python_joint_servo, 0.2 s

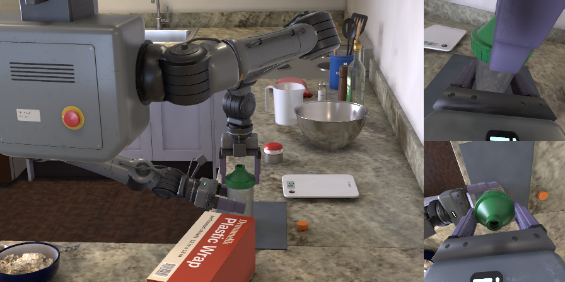R joints 101 44 -124 109 -62 -1 -40, 442 -257 136, 0 0 -100, 20 -98 0, 79. L joints 43 4 -90 65 -2 13 -137, 441 -259 68, 17 -96 -24, -99 -17 0, 72. Torso joints 594. Camera -1264 -662 861, 91 26 -33, 26 -96 -3
right.servo_j([1.761, 0.776, -2.169, 1.898, -1.087, -0.011, -0.695])
right.gripper.move(0.079)
left.servo_j([0.748, 0.070, -1.579, 1.126, -0.035, 0.220, -2.383])
left.gripper.move(0.072)
torso.move(0.594)

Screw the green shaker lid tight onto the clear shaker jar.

right.servo_j([1.723, 0.794, -2.113, 1.895, -1.124, -0.029, -0.343])
right.gripper.move(0.070)
left.servo_j([0.747, 0.070, -1.578, 1.127, -0.035, 0.217, -2.382])
left.gripper.move(0.067)
